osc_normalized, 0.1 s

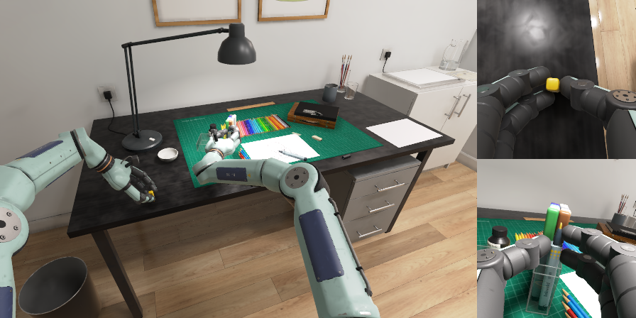R 962 -309 117, 84 -54 -2, -53 -83 17, 10, tips 0 -18 176, 15 15 178, -15 14 178. L 776 42 33, 3 -52 -85, -100 1 -5, 6, tips 0 14 176, 15 -17 178, -15 -13 178. Camera 53 -30 645, 77 -27 -57, -33 -94 0

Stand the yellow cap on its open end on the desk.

[0.000, 0.000, 0.000, 0.000, 0.000, 0.000, 1.00, 0.000, 0.000, 0.000, 0.000, 0.000, 0.000, 0.000, 0.000, 0.000, 0.000, 0.000, 0.000, 0.000, 0.000, 0.000, 1.00, 0.000, 0.000, 0.000, 0.000, 0.000, 0.000, 0.000, 0.000, 0.000]
